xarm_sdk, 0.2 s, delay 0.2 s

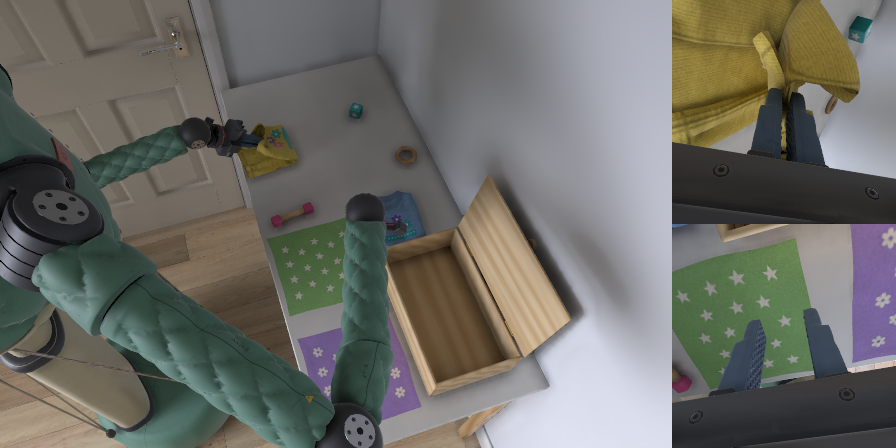R 601 -378 952, 0 0 -100, -35 -94 0, 33. L 633 161 852, 79 -21 -58, 56 -15 81, 6. Base. Camera 181 -830 2155, 31 41 -86, 79 -61 -1
right.set_servo_cartesian([601.3, -378.0, 952.3, -179.9, -0.1, -20.5])
right.set_gripper_position(257)
left.set_servo_cartesian([633.1, 160.8, 852.2, 125.6, -0.1, 75.1])
left.set_gripper_position(46)
base.move(0.0, 0.0, 0.0)

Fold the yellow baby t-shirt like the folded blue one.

right.set_servo_cartesian([601.2, -377.8, 952.3, -180.0, -0.1, -20.5])
left.set_servo_cartesian([620.9, 164.5, 825.5, 118.8, -0.3, 75.1])
left.set_gripper_position(0)
base.move(-0.1, 0.0, 0.0)
